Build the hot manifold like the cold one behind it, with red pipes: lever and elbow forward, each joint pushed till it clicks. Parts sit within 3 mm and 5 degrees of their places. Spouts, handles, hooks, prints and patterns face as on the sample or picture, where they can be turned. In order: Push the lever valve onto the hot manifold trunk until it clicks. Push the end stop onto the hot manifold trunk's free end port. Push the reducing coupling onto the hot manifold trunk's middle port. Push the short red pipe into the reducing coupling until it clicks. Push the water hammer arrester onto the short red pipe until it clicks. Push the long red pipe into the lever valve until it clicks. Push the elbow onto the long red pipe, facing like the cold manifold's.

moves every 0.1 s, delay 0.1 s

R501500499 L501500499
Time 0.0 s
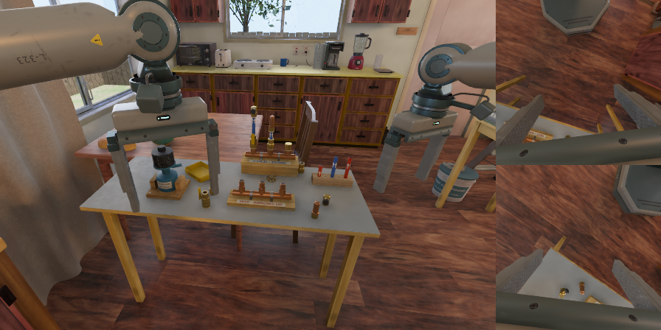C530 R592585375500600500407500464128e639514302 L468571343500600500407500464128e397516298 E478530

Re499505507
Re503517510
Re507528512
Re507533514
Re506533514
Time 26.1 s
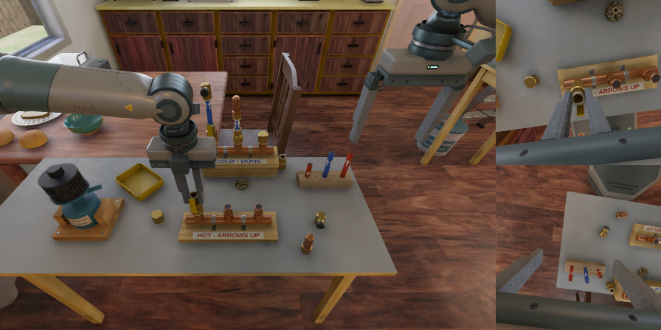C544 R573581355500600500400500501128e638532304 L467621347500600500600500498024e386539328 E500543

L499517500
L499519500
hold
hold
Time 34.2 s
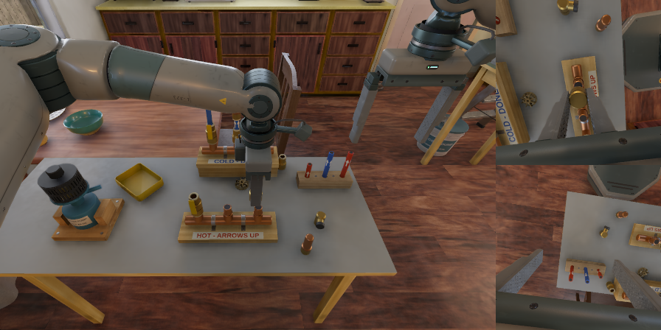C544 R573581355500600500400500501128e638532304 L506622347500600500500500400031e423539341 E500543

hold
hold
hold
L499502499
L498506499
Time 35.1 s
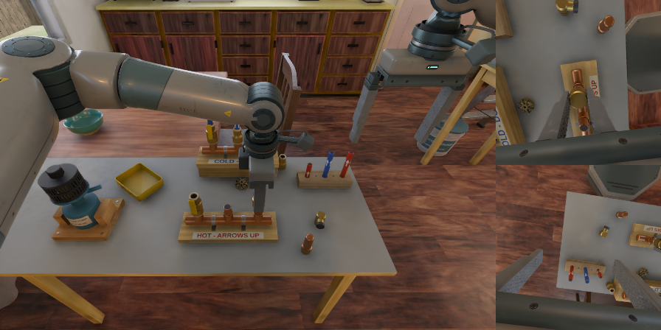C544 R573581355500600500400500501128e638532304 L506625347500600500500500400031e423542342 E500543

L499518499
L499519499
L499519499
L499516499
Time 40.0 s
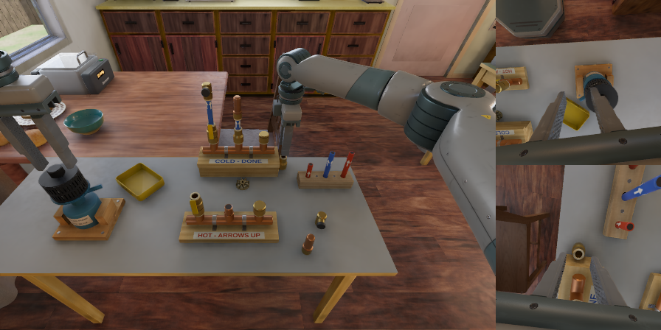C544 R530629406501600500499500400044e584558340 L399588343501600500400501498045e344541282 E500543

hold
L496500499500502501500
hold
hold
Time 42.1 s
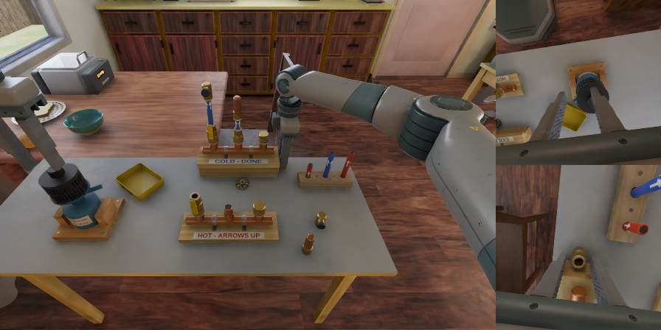C544 R530641406501600500499500400044e583565340 L398588343500600500400500501045e343541281 E500543

hold
R501500499
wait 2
R501499499500500501460
R501499499500500501460
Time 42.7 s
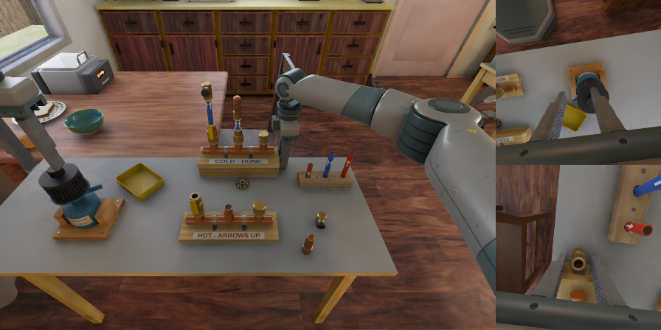C544 R530642406500600500499500400044e584565340 L398588343500600500400500501045e343541281 E500543

R501499499500500501460
R501499499500500500490
R502494499500500500490
R505486499500500500490e501492500
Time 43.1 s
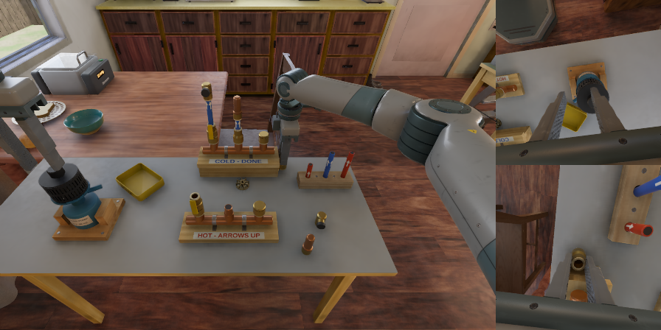C544 R530642406500600500499500400024e584565340 L398588343500600500400500501045e343541281 E500543

R508473495e510483498
R512458487
R511449475
R507446462
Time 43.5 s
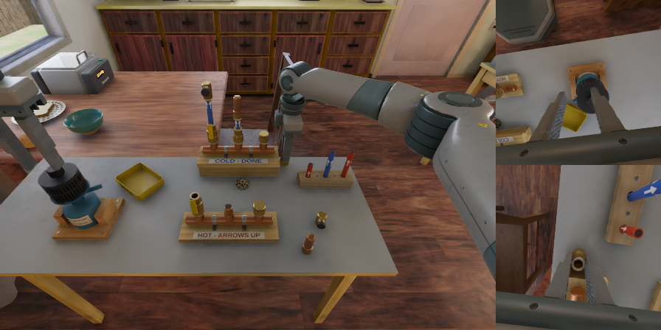C544 R533631403500600500499500400024e589558339 L398587343500600500400500500045e344541281 E500543

R499451450
R489458443e524476491
R479466440
R470472439
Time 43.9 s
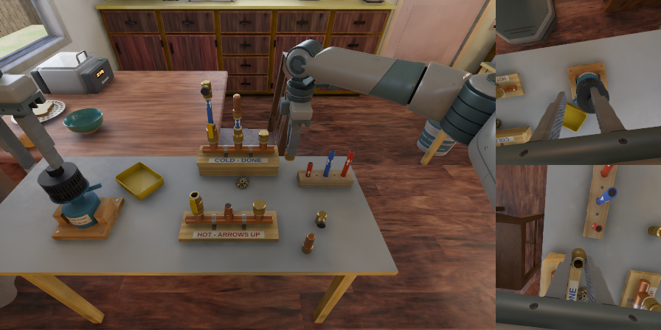C544 R531618391500600501499501400024e598550336 L398587343500600500400500501045e343541281 E500543

R462478439
R456483441
R450487443
R446490445e468492510
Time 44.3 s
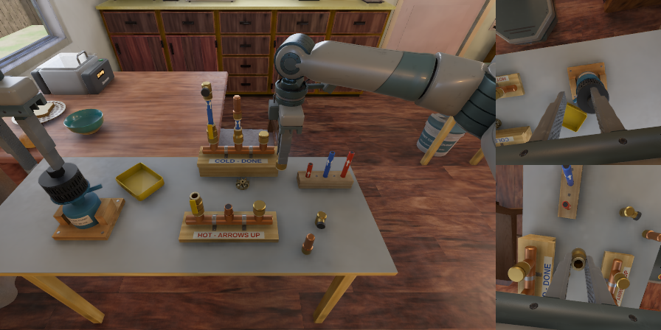C544 R518612371500600501499501400024e596547336 L398588343500600500400500501045e343541281 E500543

R443494448e461492511
R441498451
R443503455
R447506461
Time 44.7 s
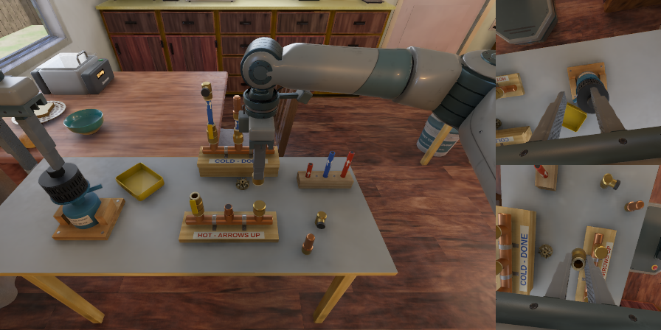C544 R500611356500600500499500400024e584545340 L398587343500600500400500501045e344541281 E500543

R457510470
R470514479
R483514488
R492510494
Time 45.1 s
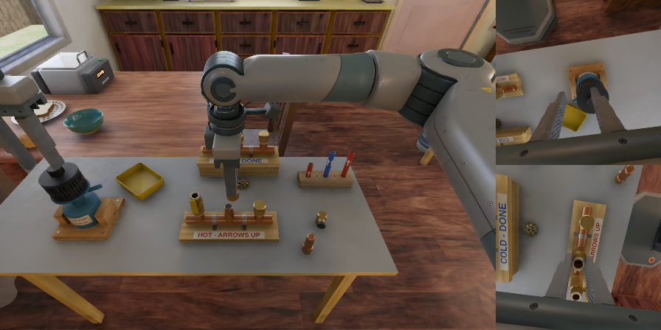C544 R489615348500600500499500400024e573547342 L398587343500600500400500500045e344541281 E500543

hold
hold
hold
hold
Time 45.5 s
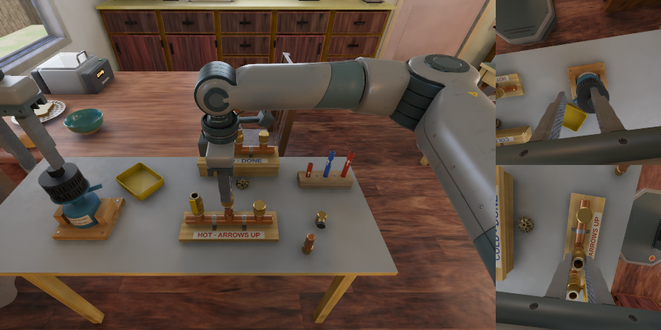C544 R488616348500600500499500400024e573548342 L398587343500600500400500501045e344541281 E500543

R502502498
R502506498
R502509498
R502511499
R501513499
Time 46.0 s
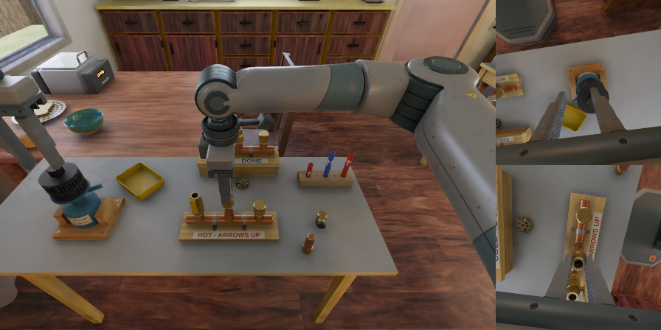C544 R488618347500600500499500400024e573549342 L398587343500600500400500501045e344541281 E500543

R501515499
R501518499
R501520499
R501523499
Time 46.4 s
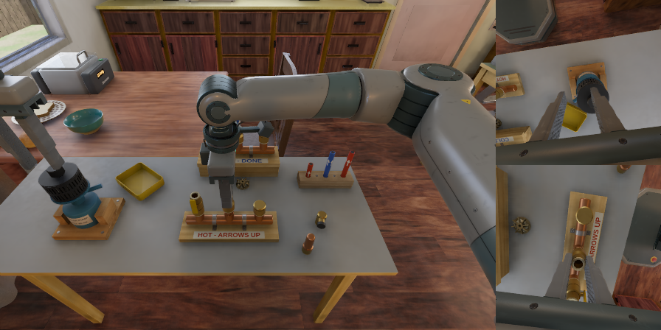C543 R488622348500600500499500400024e573552343 L398587343500600500400500501045e344541282 E500543

R501524499
R501523499500499500500
R501524499
hold
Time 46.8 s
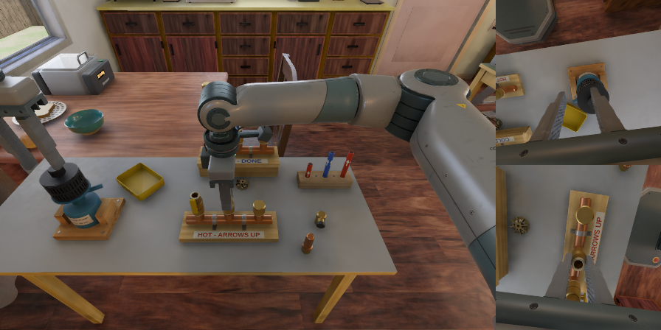C543 R487624349500600501499501400024e572554344 L398587344500600500400500501045e344541283 E500543

hold
hold
hold
R501508499
R501500499
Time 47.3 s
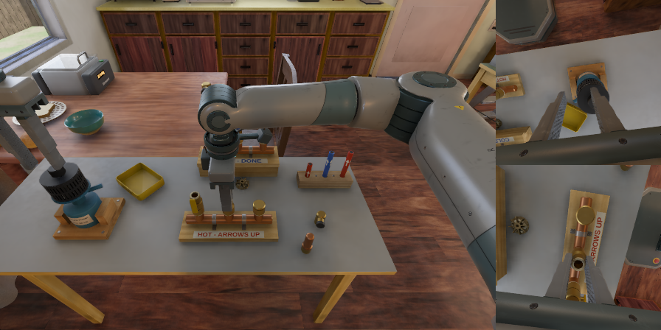C543 R487625349500600501500501400024e572554343 L398587344500600500400500501045e343541283 E500543

R501498499e499494500
R501497499e500495500
hold
hold
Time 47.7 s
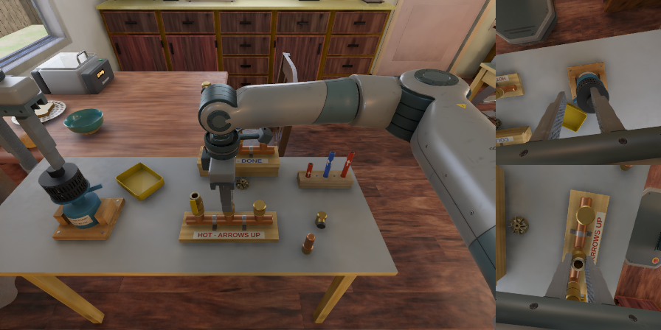C544 R488625348500600500500500400024e573554342 L398588343500600500400500500045e344541281 E500543

hold
hold
R501498499500500500514
R501499499
hold
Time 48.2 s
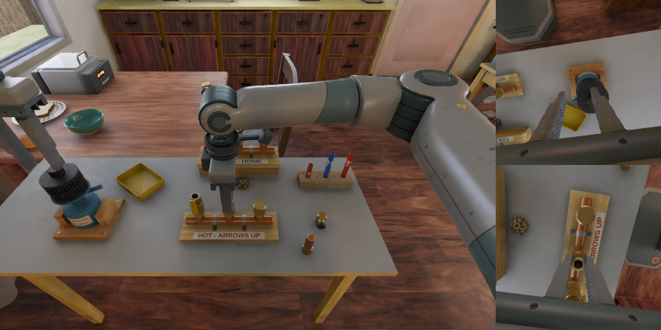C544 R488625348500600500500500400038e573553342 L398588343500600500400500501045e344541281 E500543

R501502499
R501503499
R501501499
R501493499
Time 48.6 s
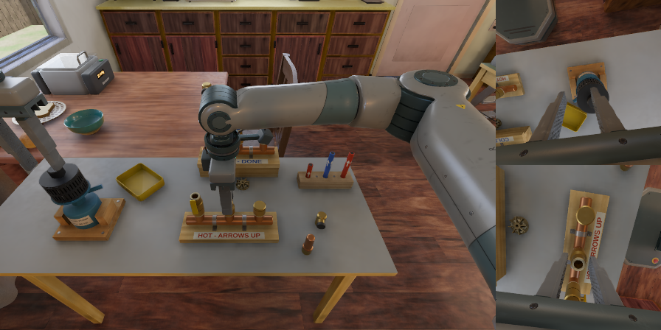C544 R488626348500600500500500400038e573554342 L398588343500600500400500501045e344541281 E500543

R502483499
R505474501
R511470505
R525476514
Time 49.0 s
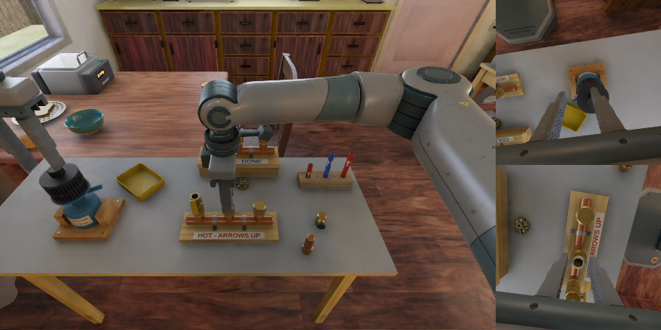C544 R489620348500600500500500400038e574551342 L398588343500600500400500501045e344541281 E500543

R539484525
R551494533
R558500538
R561505539e546503488
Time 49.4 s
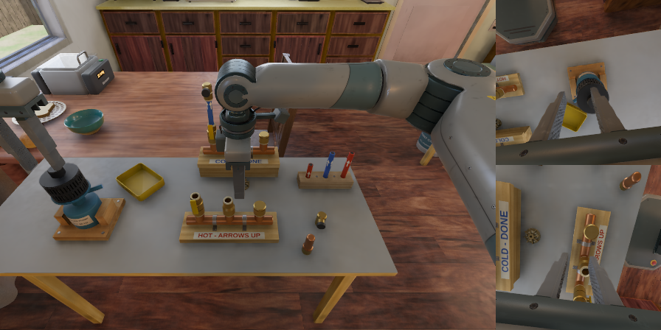C544 R500616355500600500500500400038e586549340 L398588343500600500400500501045e344541281 E500543

R562507540
R562509540
R562509540
R562510540
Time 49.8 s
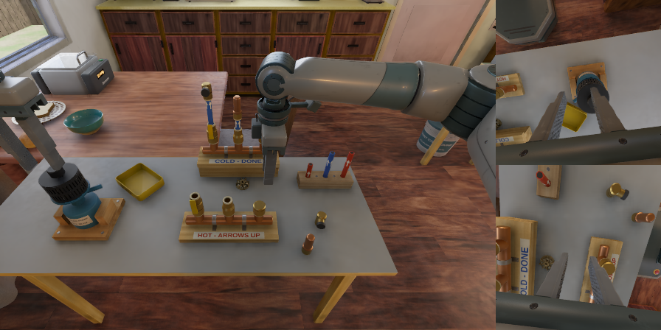C544 R518618368499600500500500400038e599551336 L398588343500600500400500501045e343541281 E500543

R562510540
R561511539
R557511536e521505490
R547512529e516505492
